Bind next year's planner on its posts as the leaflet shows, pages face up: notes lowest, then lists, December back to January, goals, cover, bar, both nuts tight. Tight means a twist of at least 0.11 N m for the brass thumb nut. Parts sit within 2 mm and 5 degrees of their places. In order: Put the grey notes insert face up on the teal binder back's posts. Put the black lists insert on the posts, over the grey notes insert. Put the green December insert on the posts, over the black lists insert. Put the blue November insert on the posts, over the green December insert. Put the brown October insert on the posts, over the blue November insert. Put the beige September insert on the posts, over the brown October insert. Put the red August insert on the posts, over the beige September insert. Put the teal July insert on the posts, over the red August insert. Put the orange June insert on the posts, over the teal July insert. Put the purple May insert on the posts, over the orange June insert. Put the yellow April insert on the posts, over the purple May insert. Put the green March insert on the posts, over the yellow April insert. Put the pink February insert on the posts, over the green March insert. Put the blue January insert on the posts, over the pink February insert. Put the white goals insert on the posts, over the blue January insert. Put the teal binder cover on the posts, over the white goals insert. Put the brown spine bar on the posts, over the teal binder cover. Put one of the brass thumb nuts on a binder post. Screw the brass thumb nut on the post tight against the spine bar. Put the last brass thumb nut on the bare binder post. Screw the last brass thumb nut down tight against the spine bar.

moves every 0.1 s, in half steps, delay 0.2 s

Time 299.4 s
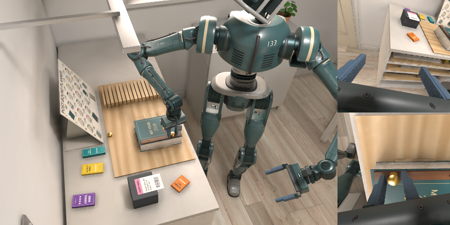C546 R516782482500600500412500453027e474701539 L613765401411546493488492599110e701715464

hold
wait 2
R500500500500544500490
R500500500500590500500
R500500500500610500500
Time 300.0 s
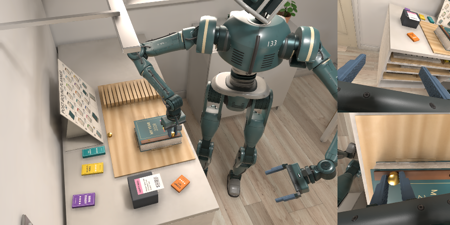C546 R516782482500600500411500455023e474701539 L613765401411546493488492599110e701715464

R500500500498610499500
R500500500498610499500
R500500500498610499500e500500500
R500500500500610500500
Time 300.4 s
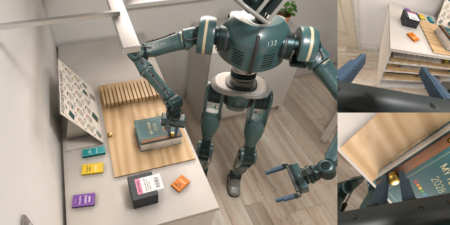C546 R516782482500600500405500531022e474703540 L613765401411546493488492599110e701715464

R500500500498610499500
R500500500498610499500
R500500500498610499500
R500500500498610499500
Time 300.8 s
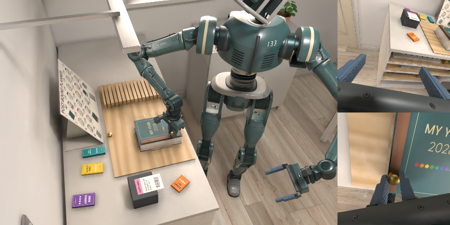C546 R516782482499600500456500590022e474704540 L613765401411546493488492599110e701715464

R501500498498610499500
R501500498498610499500
R501500498498610499500
R501500498498610499500
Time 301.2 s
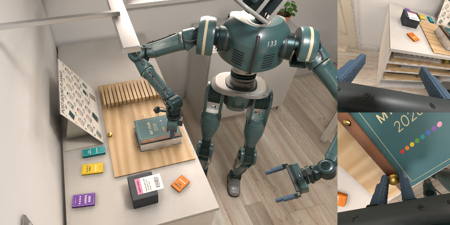C546 R516782482499600501534500594022e475706541 L613765401411546493488492599110e701715464

R501500498497610501500
R501500498497610501500
R501500498497610501500
R501500498497610501500
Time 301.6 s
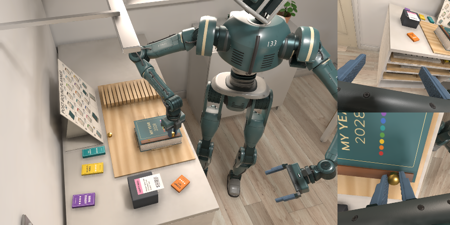C546 R516782482500600501591500541022e476708543 L613765401411546493488492599110e701715464

R501500498497610501500
R501500498497610501500
R500502500497610501500e502506505
R500502500498610499500
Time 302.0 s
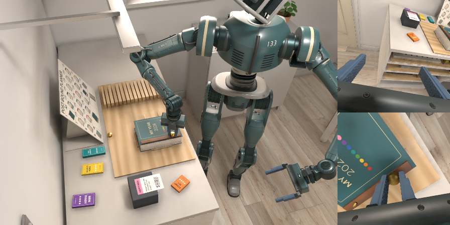C546 R516782482500600500593500463022e477710544 L613765401411546493488492599110e701715464

R500502500498610499500
R501502498498610499500
R501502498498610499500
R501502498498612499500
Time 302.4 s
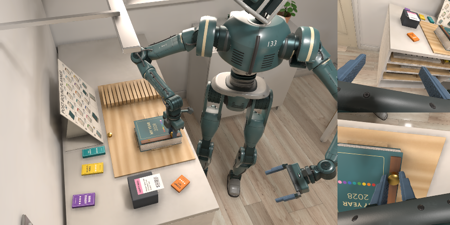C546 R516782482499600500539500408022e478712545 L613765401411546493488492599110e701715464

R500502500498612499500
R500502500498610499500
R500502500497602501510
R500502500497566501509
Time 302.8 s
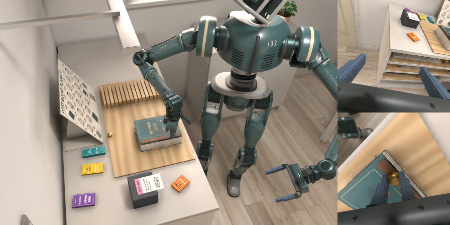C546 R516782482500600501460501408022e480717548 L613765401411546493488492599110e701715464

R500500500
hold
hold
R500500500500500500500
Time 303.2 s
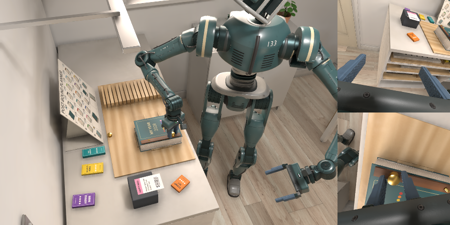C546 R516782482500600500428500430031e482719549 L613765401411546493488492599110e701715464

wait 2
R500500500500486500500
R500500500500466500500
R500500500500434500500
R501500498502408501500
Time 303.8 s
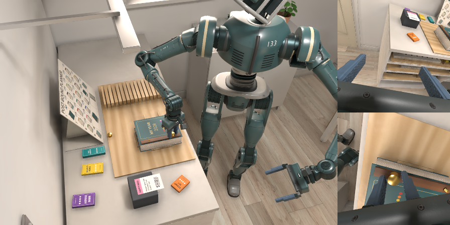C546 R516782482500600500433500426031e481718548 L613765401411546493488492599110e701715464

R500500500502396501500
R500500500503394499500
R500500500501392498500
R500500500500392500500
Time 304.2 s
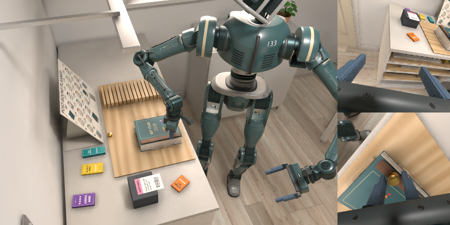C546 R517782482499600500492500400031e479714546 L613765401411546493488492599110e701715464

R499500502500392500500
R500500500502392501500
R500500500502392501500
R500500500500392500500
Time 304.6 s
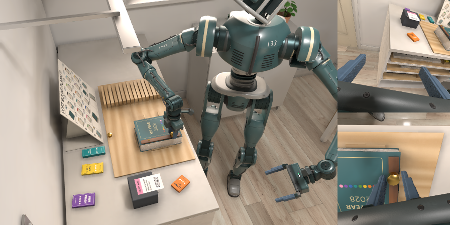C546 R516782482500600500565500424031e477711545 L613765401411546493488492599110e701715464

R500500500500394500500
R500500500502392501500
R501500498502392501500
R500500500502392501500
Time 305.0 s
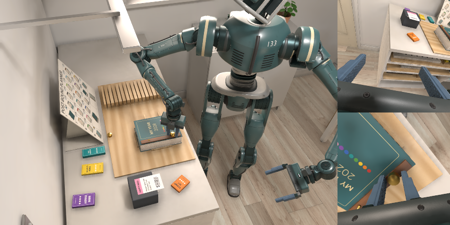C546 R517782482500600500600500492031e476708543 L613765401411546493488492599110e701715464

R500500500500392500500
R500498500500392500500
R500500500502394501500
R500500500502394501500
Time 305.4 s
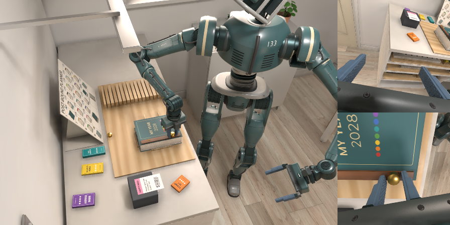C546 R517782482500600499576501565031e475706542 L613765401411546493488492599110e701715464

R500500500502392501500
R500500500500392500500
R500500500500392500500
R500500500500392500500
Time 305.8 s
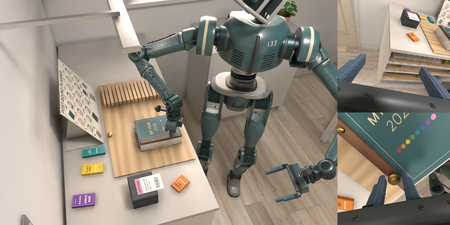C546 R517782482500600500508500600031e475705541 L613765401411546493488492599110e701715464

R500500500502392501500
R500500500502392501500
R500500500500392500500
R500500500500392500500
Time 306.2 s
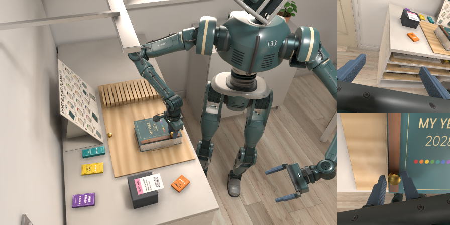C546 R517782482499600500436500576031e474704540 L613765401411546493488492599110e701715464

R500500500502392501500
R500500500502392501500
R500500500502394501500
R500500500500400500500
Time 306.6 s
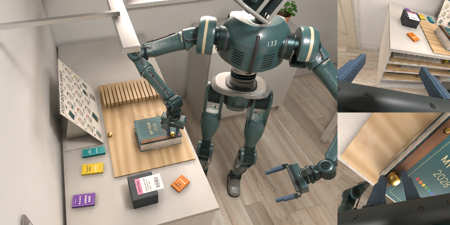C546 R517782482499600500400499509031e474702539 L613765401411546493488492599110e701715464

R500500500501436498500
R500500500501474498500
R500500500500496500500
R500500500500500500484
